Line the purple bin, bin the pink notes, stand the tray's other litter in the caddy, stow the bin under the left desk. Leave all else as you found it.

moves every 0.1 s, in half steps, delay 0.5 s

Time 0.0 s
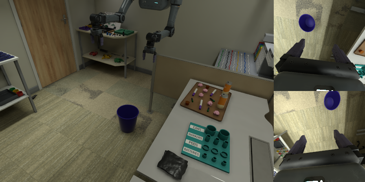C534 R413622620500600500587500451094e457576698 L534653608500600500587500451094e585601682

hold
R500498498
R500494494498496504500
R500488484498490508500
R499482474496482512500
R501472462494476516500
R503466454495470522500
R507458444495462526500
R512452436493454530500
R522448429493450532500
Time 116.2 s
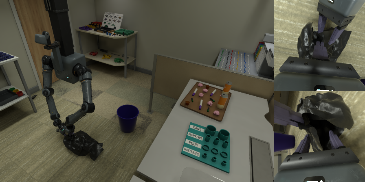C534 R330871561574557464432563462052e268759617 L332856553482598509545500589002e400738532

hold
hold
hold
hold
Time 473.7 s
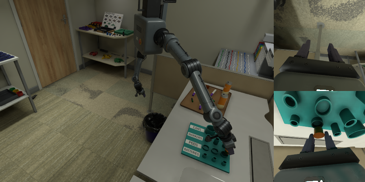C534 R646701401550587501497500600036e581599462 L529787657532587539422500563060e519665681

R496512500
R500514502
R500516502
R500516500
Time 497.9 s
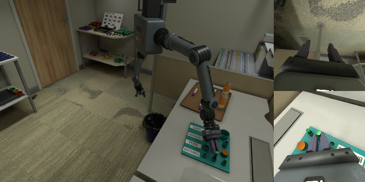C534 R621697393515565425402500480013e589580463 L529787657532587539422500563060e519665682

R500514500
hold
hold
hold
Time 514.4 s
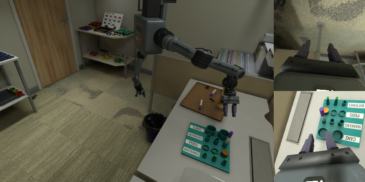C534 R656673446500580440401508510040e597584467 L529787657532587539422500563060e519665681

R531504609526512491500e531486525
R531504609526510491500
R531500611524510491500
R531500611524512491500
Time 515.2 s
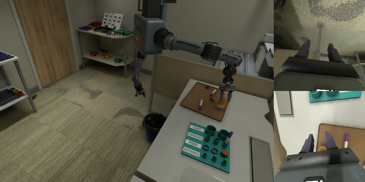C534 R670674494504596472406513531040e612579478 L529787657532587539422500563060e519666682

R533500611526510491500e525514527
R533504609526512491500e523516525
R533508609526514489500e523514529
R531514609526512489500
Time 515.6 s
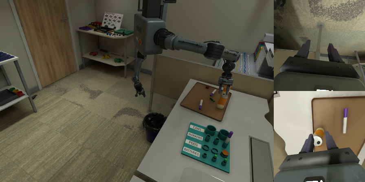C534 R676674515508599487410513541040e617579483 L529787657532587539422500563060e519666682

R531524605528512489500
R530538601528514489500
R526560583528514489500
R522578564526512489500
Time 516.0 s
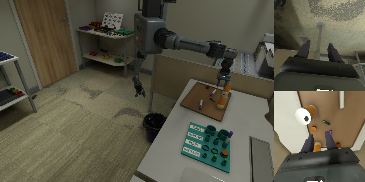C534 R684675542515599507415509552040e624581491 L529788656532587539422500563060e519665681

R513574538518508492500e502544514
R506556518510504496500e500528510
R504532504e500516506
R502516498
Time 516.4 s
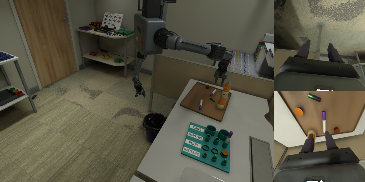C534 R691682565524594525421504562040e628590498 L529787657532587539422500563060e519665682

R500506498
hold
R500502500
hold
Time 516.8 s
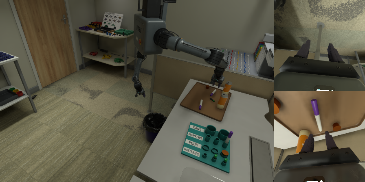C534 R693696573530589534425500566040e629597501 L528787657532587539422500563060e519665682

hold
R492530494
R484560490502498500500
R486564492
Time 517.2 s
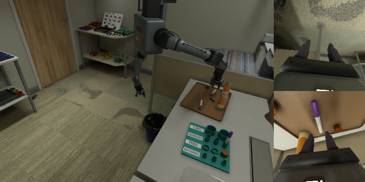C534 R693697573530589534425500566040e629597501 L529787657532587539422500563060e519665682

R496548496
R502530500500500498500
R502518500
R500510500
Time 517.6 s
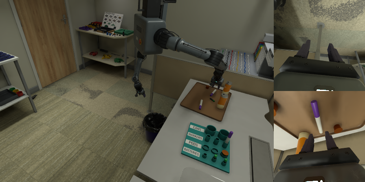C534 R692701572530589534425500566040e629601501 L529787657532587539422500563060e519665682

hold
hold
R500498500500500500493
hold
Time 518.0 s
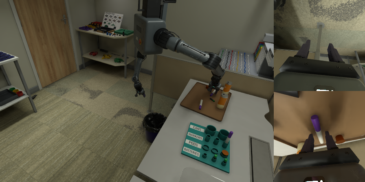C534 R691711571530589535424500565040e628605503 L529787657532587539422500563060e519665682

hold
hold
R500500500500500500493
hold
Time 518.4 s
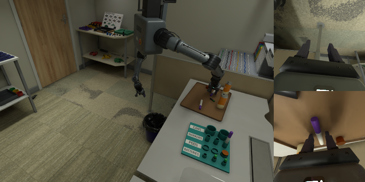C534 R691712571530589535424500565040e628605503 L529787657532587539422500563060e519665682

R500500500500500500493
hold
R500500500500500500493
hold
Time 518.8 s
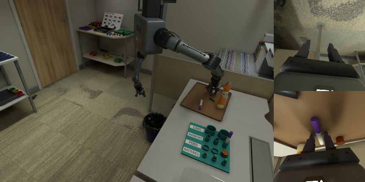C534 R691712571530589535424500565026e628605503 L529787657532587539422500563060e519665682

hold
hold
R498458492494496500494e504466490
R494414482486492500500
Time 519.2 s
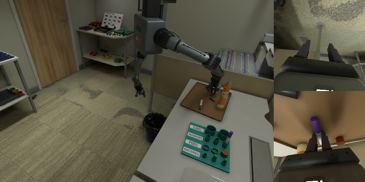C534 R691712571530589535424500565017e628605503 L529787657532587539422500563060e519665682

R493398470478488503500
R485406458474484505500
R479422446470482503500
R474438433468482503500
R470456419468482505500e489456478
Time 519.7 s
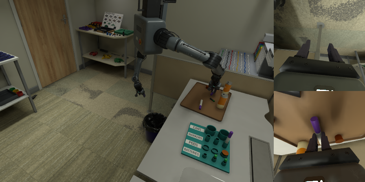C534 R691703570529590532422503563017e629599500 L528787657532587539422500563060e519665681

R466468411468482503500
R464478405468482503500
R462486399468482503500
R462490397468482503500
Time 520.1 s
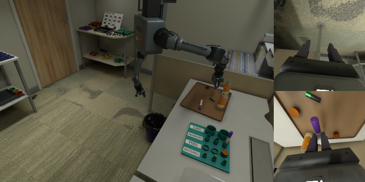C534 R686685558525596515415514551017e627587495 L529787657532587539422500563060e519665681

R461494395468482503500
R463498395470484503500e467492465
R464498397470484503500e467492467
R464498397470482503500
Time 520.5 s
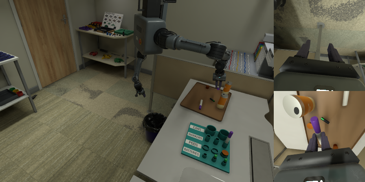C534 R679680538522597496409522535017e622582488 L529787657532587539422500563060e519665681

R462498397470482503500
R462498397470484503500
R464496397470484503500
R464496397470484503500
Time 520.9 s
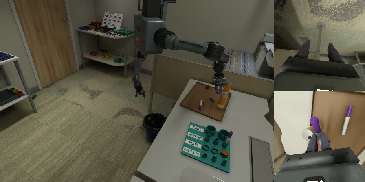C534 R670679515522595477405526517017e615580480 L529788656532587539422500563060e519665681

R464496399470484503500
R466498401470482501500
R466498399470482501500
R464496397470484503500
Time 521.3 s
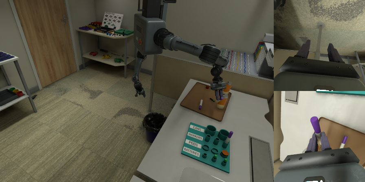C534 R662678493524588459403525498017e605582472 L529787657532587539422500563060e519665682

R464494399472484503500e409512466
R466496401472482501500e395506471
R466498401470482501500
R466498405472482501500
